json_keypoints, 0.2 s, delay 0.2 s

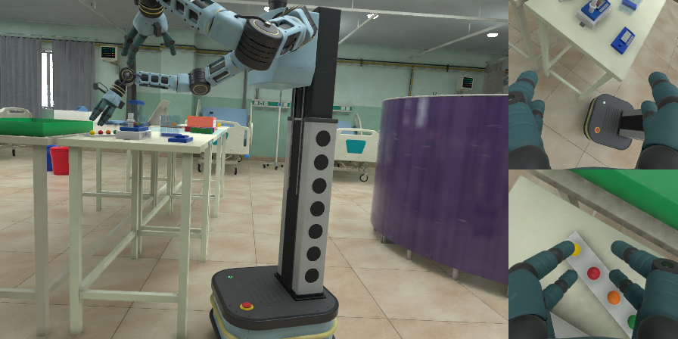R 670 -387 847, 52 14 -85, 26 -96 0, 37, tips 19 -27 131, 19 26 131, -19 26 131, -19 -26 131. L 479 130 1065, -1 -77 -64, -90 -27 33, 112, tips 19 66 131, 19 -66 131, -19 -66 131, -19 66 131. Base. Camera 503 1279 896, -30 -95 -14, -95 29 6
{"right": {"points": [607.8, -403.6, 948.6, 662.1, -359.3, 847.1, 677.2, -414.4, 847.2], "thumb": [18.6, -26.9, 131.3], "index": [18.6, 26.4, 130.7], "middle": [-18.6, 26.4, 130.7], "ring": [-18.6, -26.4, 130.7]}, "left": {"points": [479.9, 222.3, 1142.3, 419.7, 112.5, 1086.9, 538.7, 148.3, 1043.3], "thumb": [18.6, 66.1, 131.0], "index": [18.6, -66.2, 131.0], "middle": [-18.6, -66.2, 131.0], "ring": [-18.6, 66.2, 131.0]}, "base": [0.0, 0.0, 0.000]}

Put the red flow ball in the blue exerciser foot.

{"right": {"points": [607.5, -404.3, 941.0, 661.7, -359.9, 839.5, 676.8, -415.1, 839.6], "thumb": [18.6, -26.7, 130.6], "index": [18.6, 25.9, 130.3], "middle": [-18.6, 25.9, 130.3], "ring": [-18.6, -25.9, 130.3]}, "left": {"points": [479.9, 222.2, 1142.3, 419.8, 112.4, 1086.8, 538.9, 148.2, 1043.4]}}
